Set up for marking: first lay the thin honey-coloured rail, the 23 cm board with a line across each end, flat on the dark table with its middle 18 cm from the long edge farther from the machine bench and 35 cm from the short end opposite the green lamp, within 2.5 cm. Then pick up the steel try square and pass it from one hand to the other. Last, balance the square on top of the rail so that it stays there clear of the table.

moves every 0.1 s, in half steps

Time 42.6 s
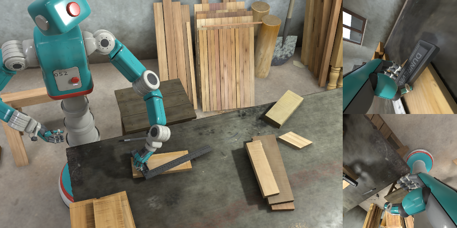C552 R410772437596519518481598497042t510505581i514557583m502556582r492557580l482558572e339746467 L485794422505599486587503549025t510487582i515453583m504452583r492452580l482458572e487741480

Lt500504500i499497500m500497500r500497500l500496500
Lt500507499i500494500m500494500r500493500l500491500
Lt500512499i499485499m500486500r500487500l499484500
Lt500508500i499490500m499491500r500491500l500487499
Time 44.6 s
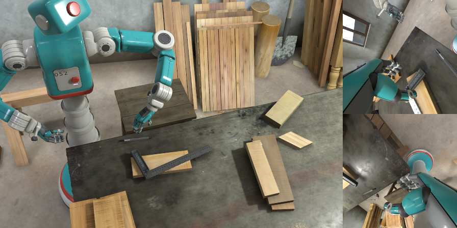C552 R410771437596519518481598497042t510505581i514557583m502556582r492557580l482558572e339746466 L486764446504599486587503549047t510497582i514441583m503441583r491440580l482442572e502714507

hold
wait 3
L500500502
hold
hold
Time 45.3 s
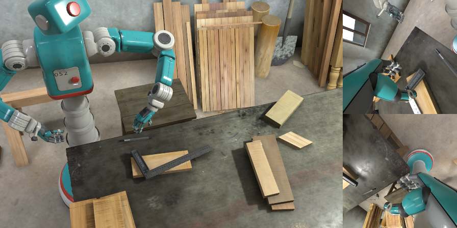C552 R410772437596519518481598497042t510505581i514557583m502556582r492557580l482558572e339746467 L486764445504599486587503549047t510497582i514441583m503441583r491440580l482442572e502714507

hold
hold
hold
hold
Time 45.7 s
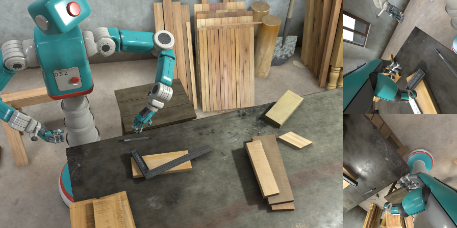C552 R410772437596519518481598497042t510505581i514557583m502556582r492557580l482558572e339746467 L486764445504599486587503549047t510497582i514441583m503441583r491440580l482442572e502714507

hold
hold
hold
hold
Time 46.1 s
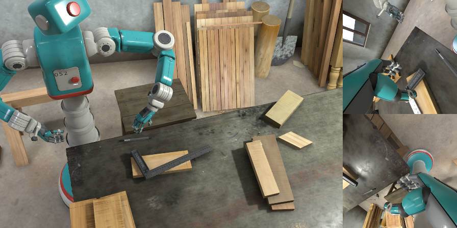C552 R410772437596519518481598497042t510505581i514557583m502556582r492557580l482558572e339746467 L486764445504599486587503549047t510497582i514441583m503441583r491440580l482442572e502714507

done
